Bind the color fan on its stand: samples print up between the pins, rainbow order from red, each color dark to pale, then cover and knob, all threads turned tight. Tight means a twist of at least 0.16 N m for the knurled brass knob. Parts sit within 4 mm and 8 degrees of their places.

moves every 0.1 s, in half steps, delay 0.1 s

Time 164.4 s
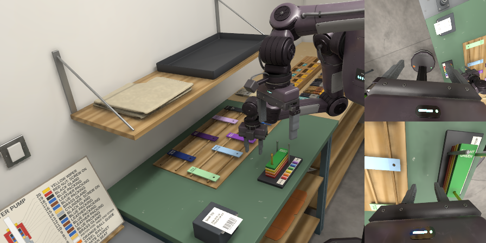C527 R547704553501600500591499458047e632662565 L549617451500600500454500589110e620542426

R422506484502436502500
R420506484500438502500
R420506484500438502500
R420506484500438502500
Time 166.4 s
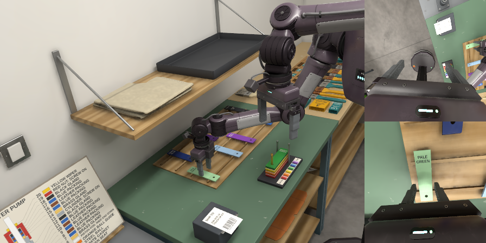C527 R495718544500600500561500579047e586655548 L549617451500600500454500589110e621542426

hold
hold
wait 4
R502496498
hold
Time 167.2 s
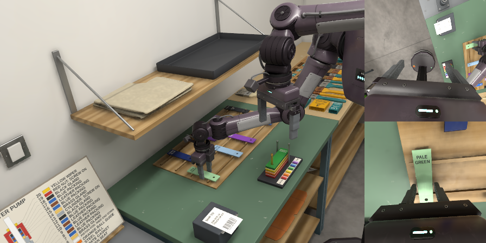C527 R495721544500600500561500579047e586655548 L549617451500600500454500589110e621541426

hold
R502498500
R502498500500500500460
R502498500500500500460
R502498498500500500460
hold
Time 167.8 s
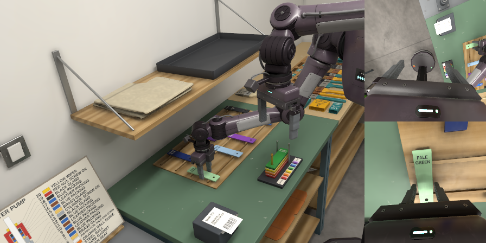C527 R495721544500600500561500579045e586655548 L549617451500600500454500589110e621541426

R504496499502500502460
hold
R504484499500500500500
R506458499500502500500
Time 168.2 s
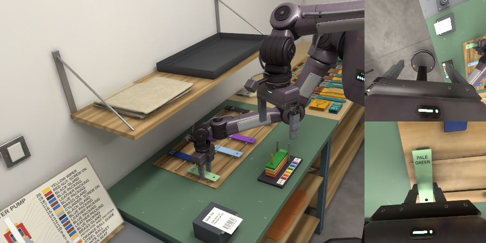C527 R495720544500600500561500579039e586655548 L549617451500600500454500589110e621541426

R520444500500510500500
R543446499500524500500
R570448498500540500500
R590446498500552498500
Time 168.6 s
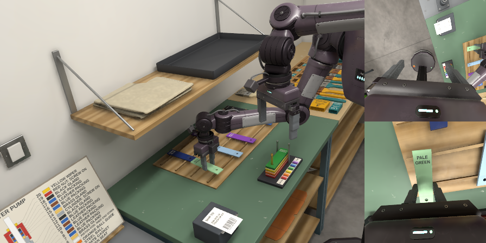C527 R501709544499600500571501570039e591657549 L549617451500600500454500589110e621541426

R602442498500560498500
R607442497500562500500
R609448498498562500500
R607456497498564498500e568504548
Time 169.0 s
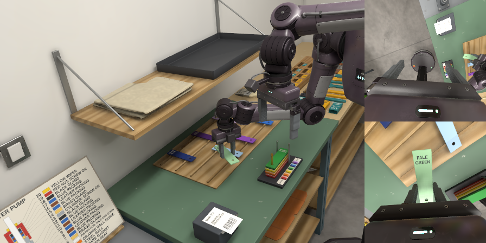C527 R523697544499600500595501533039e608663556 L549617451500600500454500589110e621542426

R607468497500564498500e567496550
R606482499500562498500
R606492499500562498500
R606498499500564498500
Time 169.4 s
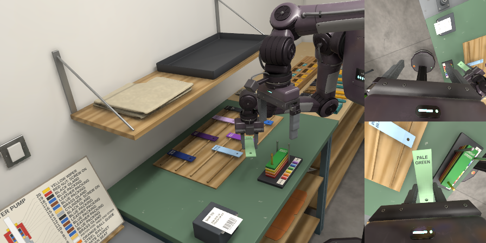C527 R546691543499600500599501485039e625662568 L549617451500600500454500589110e621542426

R602500498500560500500
R590500498500554500500
R567504499500540498500
R541512498500524498500
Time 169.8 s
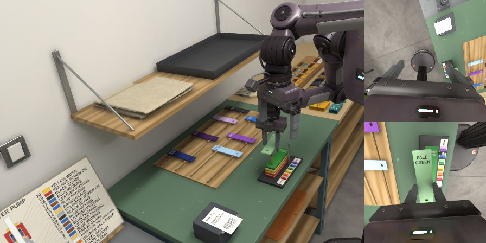C527 R567691543499600500584500445039e642655580 L549617451500600500454500589110e621542426

R521514498500512500500
hold
hold
hold
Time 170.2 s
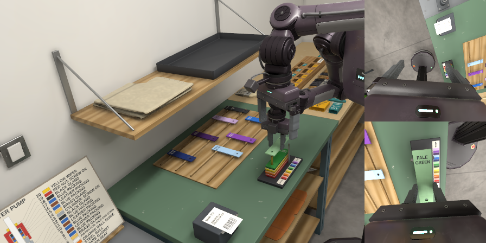C527 R571693543500600500579500438039e647652582 L549617451500600500454500589110e620542426

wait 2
R504500501
hold
R504500501
R502500500
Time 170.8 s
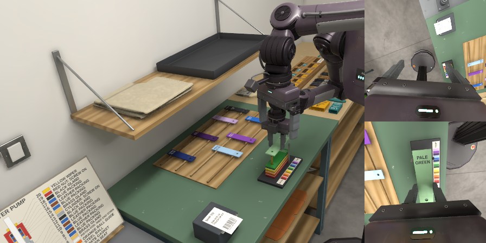C527 R571693543500600500579500439039e647652582 L549617451500600500454500589110e620542426

R502502498
R502504498
R502506498
R502508500
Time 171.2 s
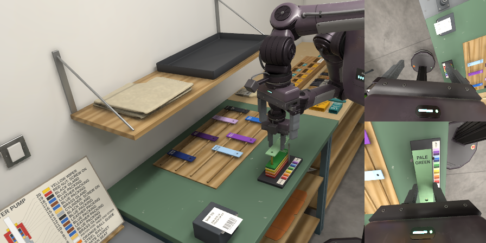C527 R571694543500600500579500439039e647652581 L549617451500600500454500589110e620542426

R504510501
R504510499
R502510498
R502510498
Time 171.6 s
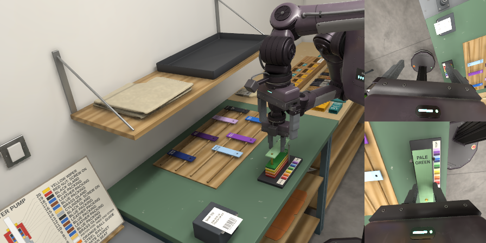C527 R571697543500600500579500439039e649653580 L549617451500600500454500589110e620542426

R502508500
R504506501
hold
hold
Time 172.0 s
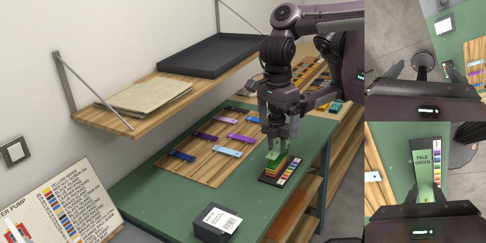C527 R571699543500600500579500439039e649653579 L549617451500600500454500589110e620542426

R502502498
R502518498
R502534498
R502538498
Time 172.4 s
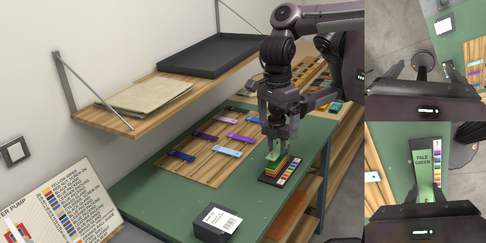C527 R571701543500600500579500439039e650653577 L549617451500600500454500589110e620542426

R502532500
R502516500
hold
hold
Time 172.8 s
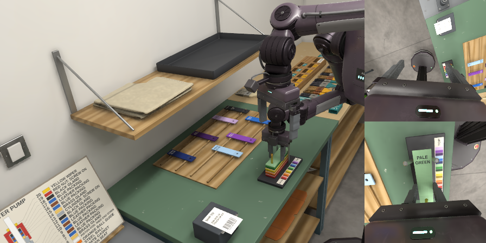C527 R571707543500600500579500439039e652654572 L549617451500600500454500589110e620542426

R502500498500500500510
R502500498500500500508
hold
hold
hold
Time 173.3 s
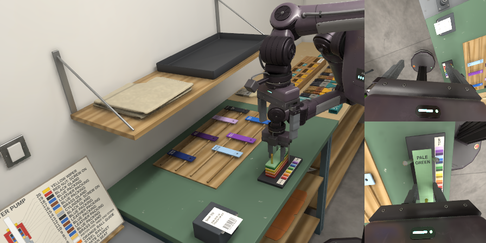C527 R571708543500600500579500439041e652654572 L549617451500600500454500589110e620542426

hold
R502494500
R502478500
R497462504
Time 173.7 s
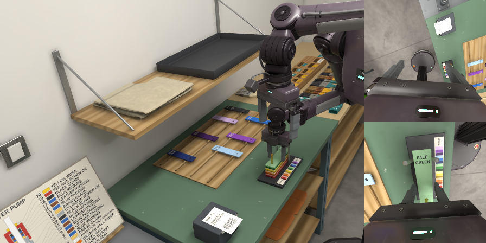C527 R571707543500600500579500439047e652654572 L549617451500600500454500589110e620542426

R480468518
R458486534500498500500
R435496550500494500500
R417500567500488500500
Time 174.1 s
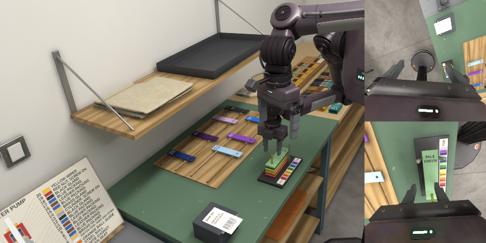C527 R566702547500600500579500439047e648656573 L549617451500600500454500589110e620542426

R413504578500470500500
R416506583502452500500
R419508586502442502500
R421508586502438502500
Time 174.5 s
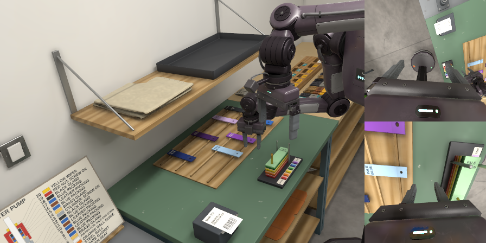C527 R547703563501600500591499458047e633662563 L549617451500600500454500589110e620542426

R421508586502436500500
R419508588502436500500
R417508587502436502500
R417508585502436502500
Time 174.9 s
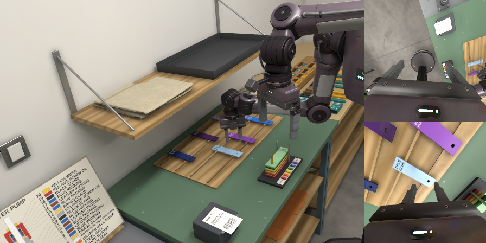C527 R529705583501600500600499504047e614663559 L549617451500600500454500589110e621542426

R419508586502436502500
R419506588502436502500
R419506588502438502500
R424506583502442502500
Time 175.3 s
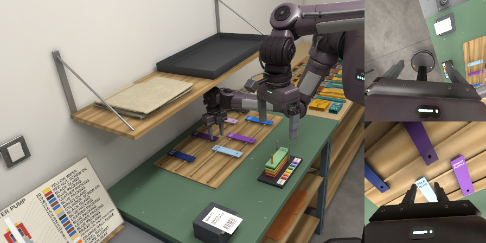C527 R511708601500600499586500550047e593657564 L549617451500600500454500589110e621542425

R441504568502452502500
R459500549504466503500
R480498527504482501500
hold
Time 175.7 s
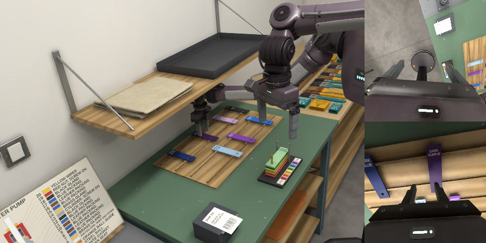C527 R497710616500600499563501578047e577644574 L549617451500600500454500589110e621541425

hold
R504496499
hold
B505503500
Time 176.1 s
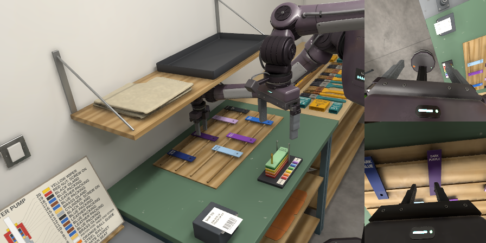C527 R496709617500600500561500579047e576643575 L549617451500600500454500589110e621541425

B514507500
B525512500
B533516500
B539519500
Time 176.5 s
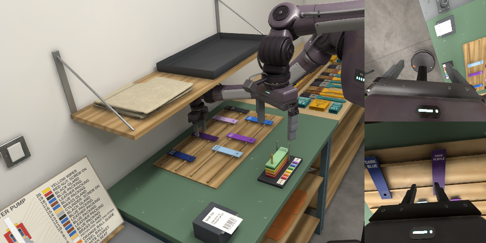C527 R493709613500600500561500579047e572643570 L546616447500600500455500589110e617542420

R501498496 B542521500
B542521500
B539520500
B534517500
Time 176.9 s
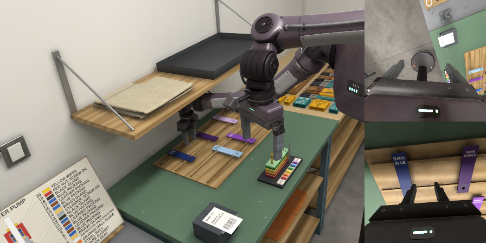C527 R480710595501600500561499579047e560643554 L533618429501600500454500589110e605542404

B528514500
B520510500
B510505500
hold
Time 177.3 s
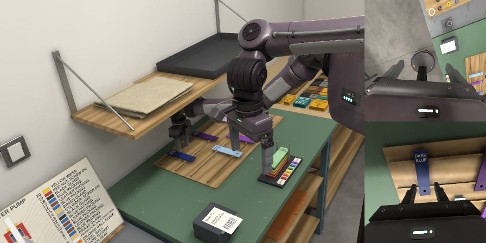C527 R471710584500600500561499579047e552643543 L525617418500600500454500589110e597541392

hold
hold
hold
hold
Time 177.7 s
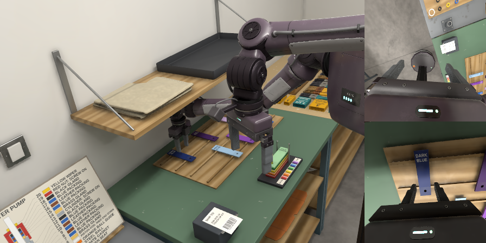C527 R472710585500600500561500579047e552643542 L525616419500600500454500589110e597541392

hold
hold
hold
hold
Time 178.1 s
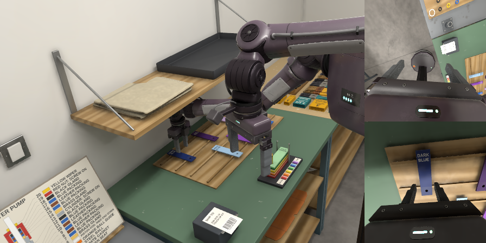C527 R471710583500600500561499579047e552643542 L524617417501600500454500589110e596542392

R504500501
R502520500
R502542500
R502548502
